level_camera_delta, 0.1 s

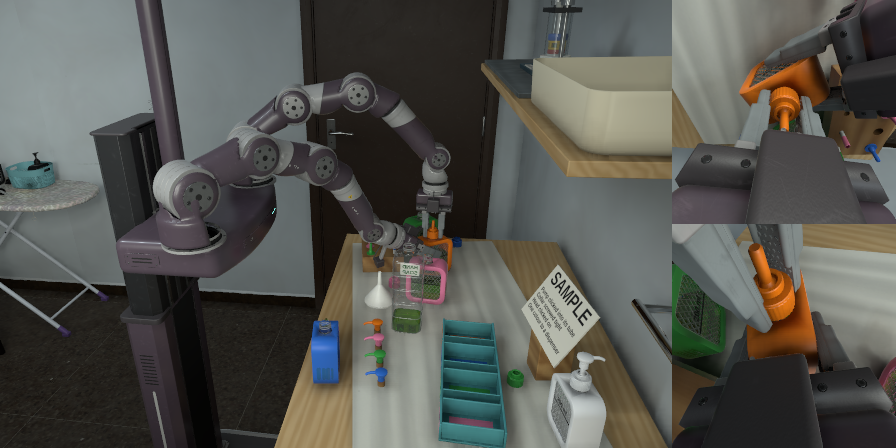R 251 658 1320, 79 50 35, 41 0 -91, 58. L 260 606 1328, 1 100 0, -97 1 26, 32. Base. Camera 742, -1 40 92, 100 3 0

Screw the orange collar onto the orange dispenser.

R501500502500497500490 L498501500500559500489 B500500500
